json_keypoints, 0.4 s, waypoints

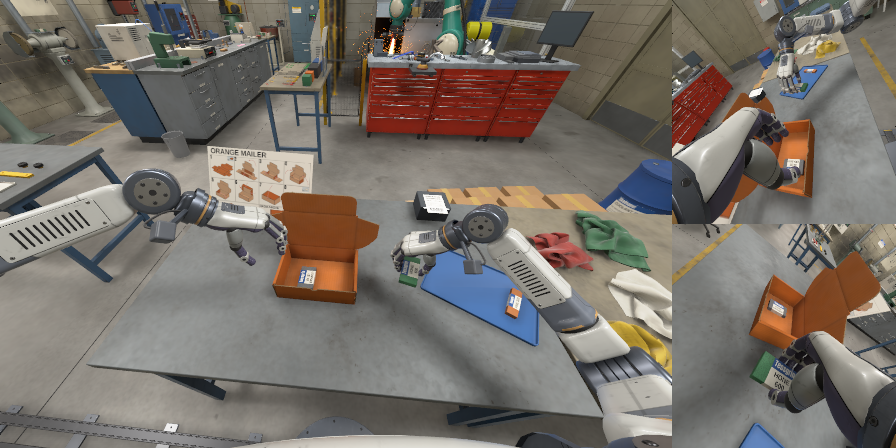R 466 -217 947, 0 0 -100, 38 93 0, 40, tips 15 17 124, 21 72 126, 3 72 126, -12 72 122, -28 90 109. L 436 136 1071, -12 -19 -97, -34 93 -14, 50, tips 15 -14 124, 21 -80 126, 4 -79 125, -12 -80 121, -28 -82 110. Base. Head -2 45. Camera 131 -4 1459, 71 -3 -70, -4 -100 0
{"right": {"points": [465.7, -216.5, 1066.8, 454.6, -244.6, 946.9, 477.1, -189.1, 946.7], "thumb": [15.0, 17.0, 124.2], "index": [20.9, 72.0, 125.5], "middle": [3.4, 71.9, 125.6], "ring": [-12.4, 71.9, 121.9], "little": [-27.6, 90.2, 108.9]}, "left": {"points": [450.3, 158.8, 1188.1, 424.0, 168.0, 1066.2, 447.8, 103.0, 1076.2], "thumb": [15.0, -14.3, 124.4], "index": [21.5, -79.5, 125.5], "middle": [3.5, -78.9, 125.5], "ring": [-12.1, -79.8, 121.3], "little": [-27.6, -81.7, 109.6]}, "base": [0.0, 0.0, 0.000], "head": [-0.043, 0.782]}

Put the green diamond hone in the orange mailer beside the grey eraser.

{"right": {"points": [458.8, -88.9, 1072.7, 453.3, -111.3, 952.8, 464.5, -67.4, 952.7], "thumb": [14.7, 34.9, 120.5], "index": [20.2, 62.6, 123.5], "middle": [4.4, 65.9, 123.6], "ring": [-12.2, 69.3, 121.4], "little": [-27.4, 89.5, 108.9]}, "left": {"points": [450.6, 159.1, 1187.9, 424.4, 168.3, 1066.0, 448.2, 103.3, 1076.1], "thumb": [14.8, -14.0, 124.8], "index": [21.6, -80.0, 125.3], "middle": [3.6, -78.6, 125.3], "ring": [-12.1, -80.0, 121.3], "little": [-27.7, -81.9, 109.6]}}
